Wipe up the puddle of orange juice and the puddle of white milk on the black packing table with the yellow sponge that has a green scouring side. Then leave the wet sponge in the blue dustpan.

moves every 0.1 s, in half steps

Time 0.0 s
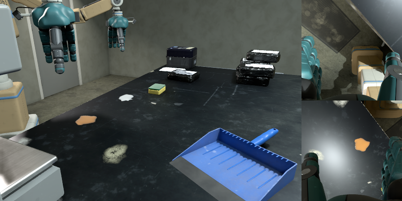C521 R425540448500600500469500595156t500404681i543593684m514593684r486593684l457593684e370476385 L450552632500600500532500405156t500597680i543407683m514407683r486407683l457407683e371508616

R496496499 L496496501
R503496510501492496500t500506500i500494500m500494500r500494500l500494500
R517496526505476488500t500511500i500489500m500489500r500489500l500489500
R531498547506462479500t500511500i500489500m500489500r500489500l500489500 L496498501
R542500560509452474500t500510499i500489500m500489500r500489500l500489500
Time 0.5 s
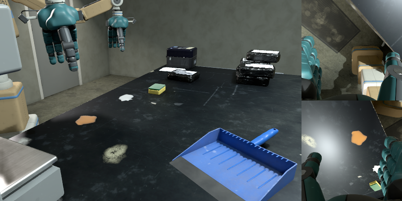C521 R430540456510599505449501586141t500414681i543582684m514582684r486582684l457582684e371485388 L450552632500600501532501405156t500597680i543407683m514407683r486407683l457407683e371508616

R547502569508446472500t500509499i500489500m500489500r500489500l500489500
R549502571506444471500t500510499i500490499m500490499r500490499l500490499
R549502571503444470500t500510499i500490499m500490499r500490499l500490499
R550502572497444470500t500510500i500490500m500490500r500490500l500490500
R550502572493444471500t500510500i500495500m500495500r500495500l500495500
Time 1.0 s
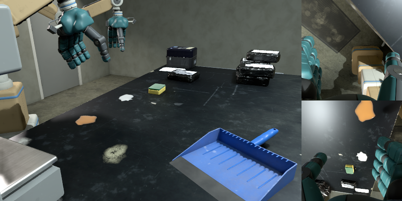C521 R446542475529594518413518547112t500428681i543566684m514566684r486566684l457566684e376514405 L450552632500600501532501405156t500597680i543407683m514407683r486407683l457407683e371508616

R550502574493442471500t500504500i500496500m500496500r500496500l500496500
R550502572492442473500t500504500
R549500569488444474500t500503500
R549500569484444476500t500511500i500495500m500495500r500495500l500495500
R549502569482444476500t500502500i500499500m500499500r500499500l500499500
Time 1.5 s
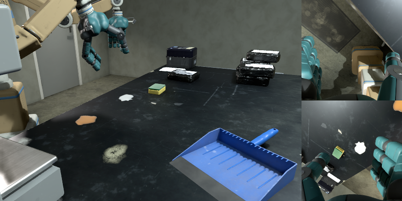C521 R461543495538589526409541491100t500436681i543562683m514562683r486562683l457562683e382532432 L450552632500600501532501405156t500597680i543407683m514407683r486407683l457407683e371508616

R549502569482444476500i500501500m500501500r500501500l500501500
R548502567482444476500i500502500m500502500r500502500l500502500
R545500564481444479500
R544500562479444481500
R544500562479444481500
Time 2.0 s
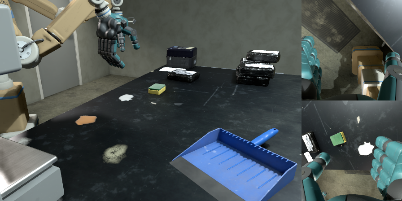C521 R475545513538587531438549439103t500434681i543563683m514563683r486563683l457563683e389535455 L450552632500600501532501405156t500597680i543407683m514407683r486407683l457407683e371509616

R544500562479444479500
R543500558479444481500
R540500555479444481500
R539500553479444481500
R539500551478444484500
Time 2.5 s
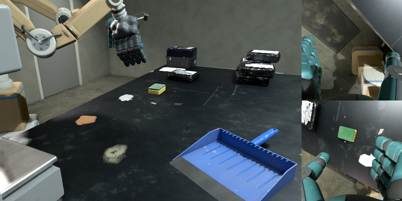C521 R487546529535588533490539408103t500434681i543563683m514563683r486563683l457563683e398529471 L450552632500600501532500405156t500597680i543407683m514407683r486407683l457407683e371509616

R539500551478442484500
R539500551478442484500
R538500549480444483500
R538498547480444483500
R535498546478442484500
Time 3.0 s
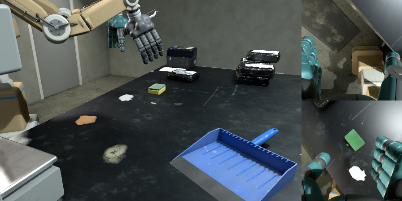C521 R498547543529590532546516413103t500434681i543563683m514563683r486563683l457563683e408517484 L450552632500600501532500405156t500597680i543407683m514407683r486407683l457407683e371509616

R535498544478442484500
R534498542481444485500
R534498542481444485500
R528498537483450484500
R522498529486460488500
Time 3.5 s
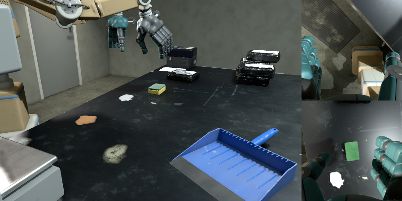C521 R508548556524593529585494448103t500434681i543563683m514563683r486563683l457563683e417498497 L450553632500600500532500405156t500597680i543407683m514407683r486407683l457407683e371509616

R512496513491474492500
R502494499496490495500
hold
hold
hold
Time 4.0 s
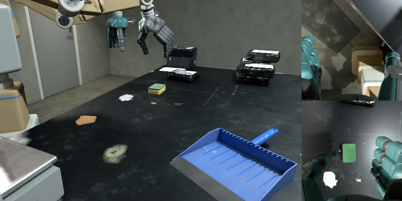C521 R510548558524593528589490455103t500434681i543563683m514563683r486563683l457563683e419492500 L450552632500600500532500405156t500597680i543407683m514407683r486407683l457407683e371509616

R494500495 L497500497
R494510495e507486510 L497510497e512500498
R492524496e507506508 L497526497e512516498
R492538494e507518508 L497538497e510528499
R492546496e507520508 L497546499e510532497
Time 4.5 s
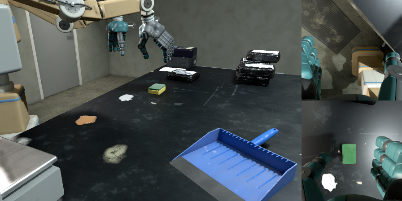C521 R510555557524593528589490455103t500434681i543563683m514563683r486563683l457563683e419497500 L450560632500600500532500405156t500597680i543407683m514407683r486407683l457407683e371515615

R492548496e505520509 L497548499e510532497
R491540497e507520508 L497542497e510530499
R491536497e507520508 L497538497e510530499
R492536494e507520508 L497536497e510530499
R492540494e507520508 L497538497e510530499
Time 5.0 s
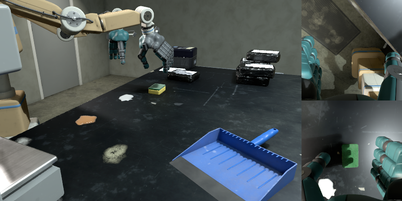C521 R510568557525593528589490455103t500434681i543563683m514563683r486563683l457563683e419510500 L450573632500600500532500405156t500597680i543407683m514407683r486407683l457407683e371527615

R492536496e507518508 L497536497e510528499
R492534496e507518508 L497534499e510526499
R492532496e507518508 L497534499e511526501
R492534496e509520508 L497534499e511528501
R492526496e508522506 L497526497e513528500
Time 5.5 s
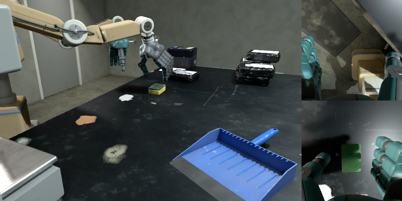C521 R510579557524593528589490455103t500434681i543563683m514563683r486563683l457563683e419522500 L450584632500600500532500405156t500597680i543407683m514407683r486407683l457407683e371539616

R494514495e508510506 L497514497e513518500
R494500495
hold
hold
R492500496
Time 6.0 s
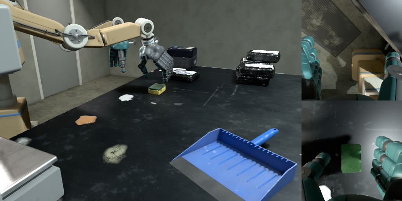C521 R510580557525593528589490455103t500434681i543563683m514563683r486563683l457563683e419526500 L450585632500600500532500405156t500597680i543407683m514407683r486407683l457407683e371542616

hold
R494504495t500504500i500495500m500495500r500495500l500495500
R495520491t500509500i500490500m500490500r500490500l500490500
R496536489500502500500t500511500i500488500m500488500r500488500l500488500
R496544493t500511500i500488500m500488500r500488500l500488500
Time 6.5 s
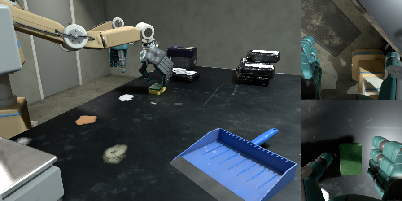C521 R510586556524593527588490454085t500442681i543553683m514553683r486553683l457553683e419527500 L450585632500600500532500405156t500597680i543407683m514407683r486407683l457407683e371542616

R492538496t500511500i500488500m500488500r500488500l500488500
R491528497t500511500i500495500m500495500r500495500l500495500
R490518495t500510500i500495500m500495500r500495500l500495500
R491508497t500505500i500496500m500496500r500496500l500496500
R490502495t500501500i500499500m500499500r500499500l500499500
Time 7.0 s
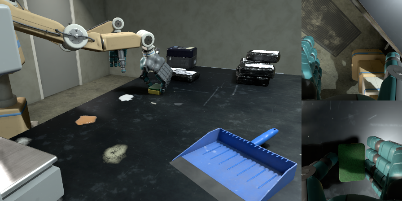C521 R511594557525593527588490454064t500453681i543543684m514543684r486543684l457543684e419526501 L450585632500600500532500405156t500597680i543407683m514407683r486407683l457407683e371542616

Rt500509498i500496499m500496499r500496499l500496499
Rt500502500i500499500m500499500r500499500l500499500
Rt500510499i500496500m500496500r500496500l500496500
R491490497t500513497i500494499m500494499r500494499l500494499
R491480497t500511498
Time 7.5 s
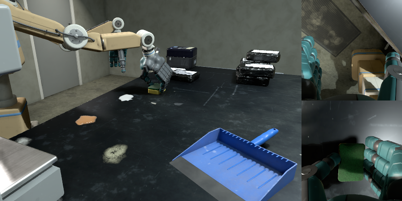C521 R510593557525593527588490454052t500462679i543539683m514539683r486539683l457539683e419526501 L450585632500600500532500405156t500597680i543407683m514407683r486407683l457407683e371542616

R490466495t500506499i500495500m500495500r500495500l500495500
R491454492t500502500
R492456494t500500501
R493472498
hold
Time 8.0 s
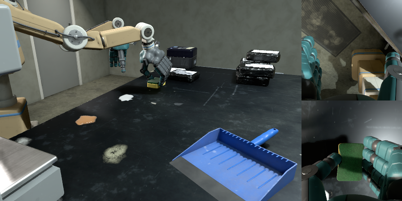C521 R510585556525593527588490454049t500461680i543536683m514536683r486536683l457536683e419527500 L450585632500600500532500405156t500597680i543407683m514407683r486407683l457407683e371542616

Rt500501500 L497496499
Rt500501500i500499500m500499500r500499500l500499500
hold
hold
R489494493t500501500
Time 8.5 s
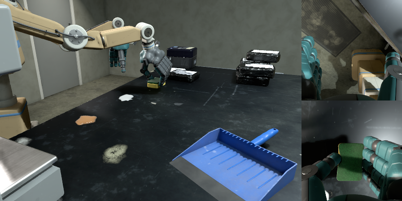C521 R510585556525593527588490454050t500461680i543536683m514536683r486536683l457536683e419527500 L450585632500600500532500405156t500597680i543407683m514407683r486407683l457407683e371542616

R489492493
R490492495
R492494496t500501500
hold
hold
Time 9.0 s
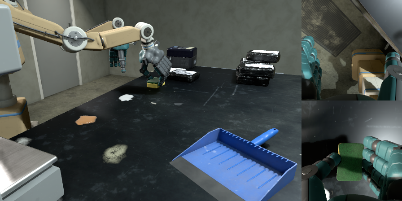C521 R510584556525593527588490454050t500460681i543536683m514536683r486536683l457536683e418528499 L450585632500600500532500405156t500597680i543407683m514407683r486407683l457407683e371542616

R480494475502496499500
R463494449502494499500
R448500426501492502500
R440498414501488502500
R436500409501486502500
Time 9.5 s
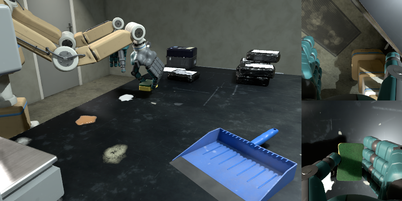C521 R498584539524593530591489461050t500460681i543536683m514536683r486536683l457536683e412546486 L450585632500600500532500405156t500597680i543407683m514407683r486407683l457407683e371542616

R436500409501488502500
R437500411499488503500
R437500411499486504500t500501500
R438500408499486504500
R438500408499488503500
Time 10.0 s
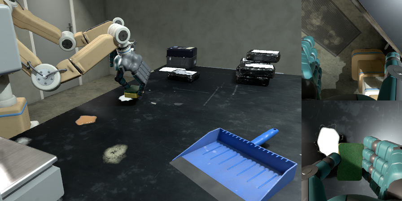C521 R480584515520593532595489472051t500459681i543536683m514536683r486536683l457536683e402559463 L450585632500600500532500405156t500597680i543407683m514407683r486407683l457407683e371542616

R436498409501488502500
R436498409501486502500
R436498409499486504500
R437498411499488504500
R439498410501488502500
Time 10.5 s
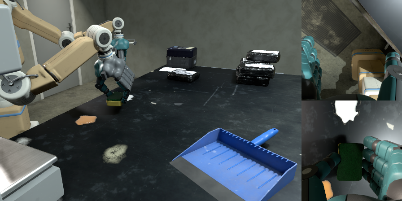C521 R463584491516593534598490483051t500459681i543536683m514536683r486536683l457536683e390560433 L450585632500600500532500405156t500597680i543407683m514407683r486407683l457407683e371542616

R437500411501488502500
R438502415501486502500
R440506422501486502500
R451520444
R463534470
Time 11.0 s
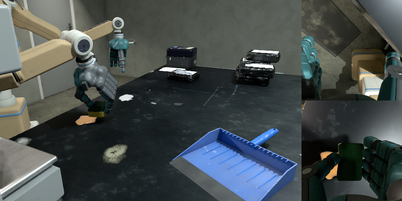C521 R448588472512593536599490493051t500459681i543536683m514536683r486536683l457536683e374546404 L450585632500600500532500405156t500597680i543407683m514407683r486407683l457407683e372542616

R467536489
R466528498
R456514501
R448500501
R443496499
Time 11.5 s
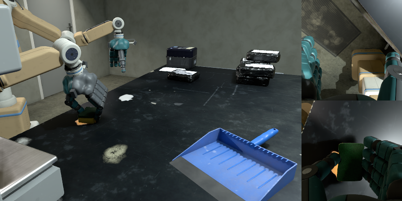C521 R437594471512593536599490493051t500459681i543536683m514536683r486536683l457536683e364546399 L450585632500600500532500405156t500597680i543407683m514407683r486407683l457407683e372542616

R445498498
R450498493
R455496485
R470496470
R491498457
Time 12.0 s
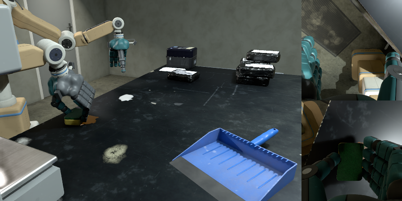C521 R426594467512593536599490493051t500459681i543536683m514536683r486536683l457536683e356534389 L450585632500600500532500405156t500597680i543407683m514407683r486407683l457407683e372542616

R515498460
R535498472
R546498488
R549496497
R550496499
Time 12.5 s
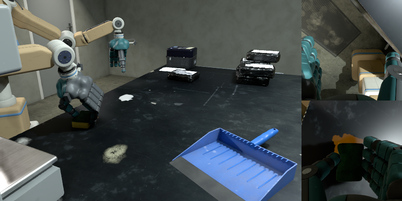C521 R438594461511593536599491493051t500459681i543536683m514536683r486536683l457536683e361532390 L450585632500600501532501405156t500597680i543407683m514407683r486407683l457407683e372542616

R548494500
R540476500
R533458504
R534452529
R537458558
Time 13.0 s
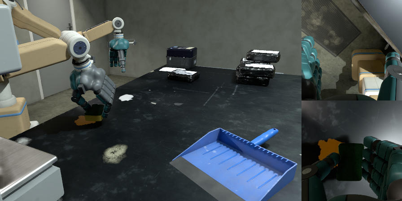C521 R448587464511593536599491493051t500459681i543536683m514536683r486536683l457536683e371537396 L450585632500600501532501405156t500597680i543407683m514407683r486407683l457407683e371542616

R542474581
R544490593
R544496600
R544496600
R543494598
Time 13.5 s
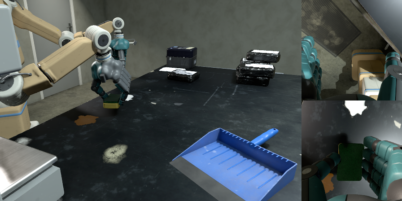C521 R461585488511593536599491492051t500459681i543536683m514536683r486536683l457536683e388557426 L450585632500600501532501405156t500597680i543407683m514407683r486407683l457407683e371542616

R543494598
R543494598
R543496598
R543496598499500498500
R542496594
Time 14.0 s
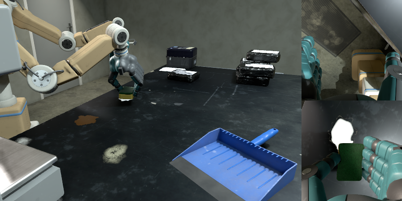C521 R476584518510593536599492493051t500459681i543536683m514536683r486536683l457536683e401560458 L450585632500600501532501405156t500597680i543407683m514407683r486407683l457407683e371542616

R535494579499500496500
R527496559
R514496531
hold
hold
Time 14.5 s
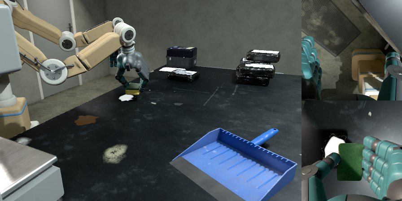C521 R481584529511593535599491493051t500459681i543536683m514536683r486536683l457536683e405556472 L450585632500600500532500405156t500597680i543407683m514407683r486407683l457407683e371542616

hold
L497496499
hold
R500498500
R503498501
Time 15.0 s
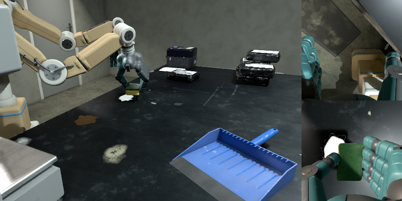C521 R481585528512593535599490493051t500459681i543536683m514536683r486536683l457536683e405556471 L450585632500600500532500405156t500597680i543407683m514407683r486407683l457407683e371542616

hold
hold
hold
R493510498 L496496499501500497500
R487524500 L496494499502500493500
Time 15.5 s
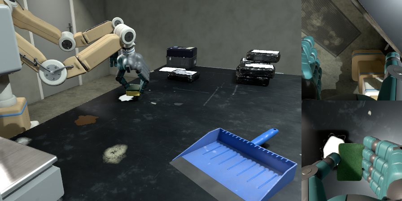C521 R481587529512593535599490493051t500459681i543536683m514536683r486536683l457536683e404557472 L450585632501600501532501405156t500597680i543407683m514407683r486407683l457407683e371543616

R483536499 L496492499503500491500
R479538498 L496490499504500486500
R464526499 L495490497505500482500
R450508501 L493490498506500479500
R446498500 L493488498507500477500
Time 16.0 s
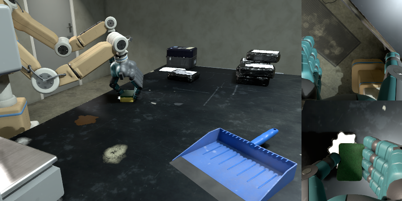C521 R472594529512593535599490493051t500459681i543536683m514536683r486536683l457536683e396564471 L449582632518598506531500405156t500597680i543407683m514407683r486407683l457407683e364551616

R444498503 L496486499507500475500
R449498510 L496486499509500474500
R453498517 L496486499509500474500
R470498532 L496486499508500472500
R491498547 L496486499509500470500
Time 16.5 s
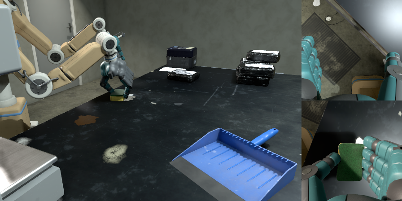C521 R461594534512593535599490493051t500459681i543536683m514536683r486536683l457536683e387570476 L449579632542589514531500405156t500597680i543407683m514407683r486407683l457407683e352562614

R510498547 L496488499510498472500
R526496536 L495488497509498474500
R539496517 L495488497507500477500
R549498502 L495488497507500477500
R553498496 L497490497506500479500
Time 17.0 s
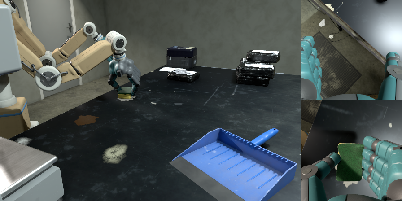C521 R471594541511593535599491493051t500459681i543536683m514536683r486536683l457536683e394564482 L449576632562576521532500405156t500597680i543407683m514407683r486407683l457407683e340571609

R551492497 L497492497503500484500
R542472495 L497494499503500491500
R533454492501502497500 L497494499502500493500
R531448465503510495500
R534456435504518492500
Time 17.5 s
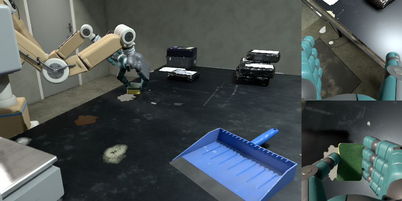C521 R483585536515592535599489488051t500459681i543536683m514536683r486536683l457536683e404556479 L449575632567571522532499405156t500597680i543407683m514407683r486407683l457407683e336574607

R540472414506524492500
R543484403508528491500
R544490398508530491500
R542488401505528490500
R543488403505528490500
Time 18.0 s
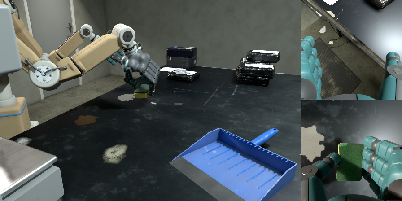C521 R495581509532588535591483462051t500459681i543536683m514536683r486536683l457536683e405556457 L449575631567571522532499405156t500597680i543407683m514407683r486407683l457407683e335574607

R543488403505530490500
R542488401505530490500
R541488403505528490500
R541488403505528490500
R541488403505530490500
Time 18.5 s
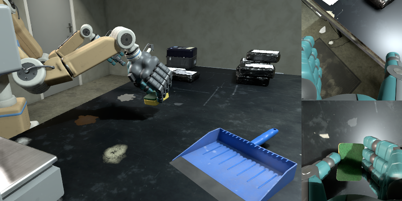C521 R507579484546584530577479440051t500459681i543536683m514536683r486536683l457536683e402551437 L449575631567571522532500405156t500597680i543407683m514407683r486407683l457407683e335574607

R541486403505530490500
R541486403505530490500
R542486405505530490500
R544488405505530490500
R543488403503530491500
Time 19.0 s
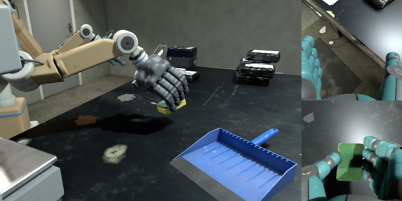C521 R521576454561577518552478418051t500459681i543536683m514536683r486536683l457536683e401544425 L449575631567571522532500405156t500597680i543407683m514407683r486407683l457407683e335574607

R542488405503528489500
R540486406505528488500
R542486405505530490500
R542486407503530491500
R542486407503530491500
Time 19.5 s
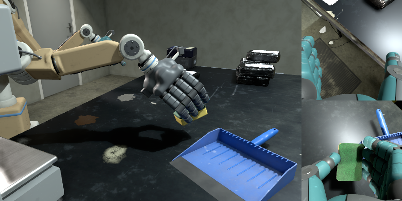C521 R534573426570571504526480406051t500459681i543536683m514536683r486536683l457536683e404537421 L449575631567571522532500405156t500597680i543407683m514407683r486407683l457407683e335574607

R542488407505530490500
R541486410503530489500
R533488425501526491500
R523490445502520493500
R510492472
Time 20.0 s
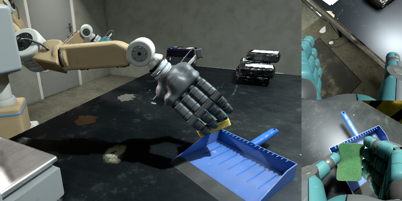C521 R544571404575566491503483401051t500459681i543536683m514536683r486536683l457536683e411528425 L449575631567571522532500405156t500597680i543407683m514407683r486407683l457407683e335574607

hold
R495494506497502499500
hold
hold
hold
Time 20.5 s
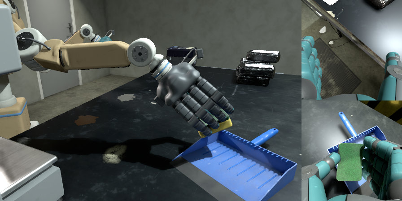C521 R544571405575566490502482402051t500459681i543536683m514536683r486536683l457536683e412528426 L449575631567571522532500405156t500597680i543407683m514407683r486407683l457407683e335574607

hold
L496496501
L496494501
hold
hold
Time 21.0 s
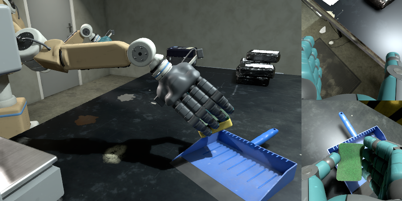C521 R544571405575566490502482402051t500459681i543536683m514536683r486536683l457536683e412528426 L449575631567571522532500405156t500597680i543407683m514407683r486407683l457407683e335574607

hold
hold
L496496501
R494492502e512498511 Le513504502
Re511506509 Le516510505
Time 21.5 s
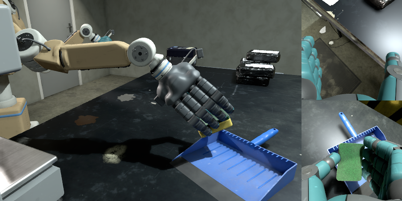C521 R544571405575566490502482402051t500459681i543536683m514536683r486536683l457536683e412528426 L448575631567571522532500405156t500597680i543407683m514407683r486407683l457407683e336574608

Re511510507 Le519514507
Re513510507 L499494503e521514508
Re512514505 Le524516511
Re512516505 Le525518513
R496492499e512518505 Le526520515
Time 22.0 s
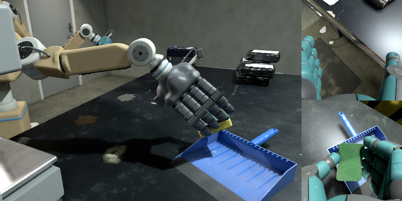C521 R544571405575566490502482402051t500459681i543536683m514536683r486536683l457536683e412534424 L448575631567570522532500405156t500597680i543407683m514407683r486407683l457407683e339579611

Re514520504 Le528522516
Re514522504 Le530522516
Re514522504 Le530520516
Re514520504 Le529520518
Re514522506 Le531518518
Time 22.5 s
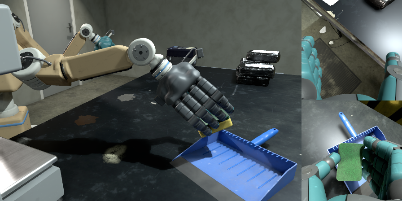C521 R544571405575566490502482402051t500459681i543536683m514536683r486536683l457536683e413541421 L448575631567571522532500405156t500597680i543407683m514407683r486407683l457407683e345586617

Re514520506 Le531518518
Re515520508 Le530518516
Re515520508 Le530516516
R496494501e515520508 Le530516516
Re517520507 Le530516516
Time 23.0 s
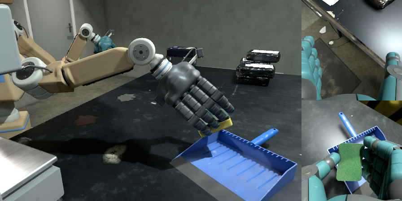C521 R544571405575566490502482402051t500459681i543536683m514536683r486536683l457536683e414548419 L449574631567570522532500405156t500597680i543407683m514407683r486407683l457407683e351591623

Re517522507 Le529514518
R496496499e516518510 Le527512513
Re516514512 L497498503e521510506
Re514510512 L496498501e518508503
Le513508500
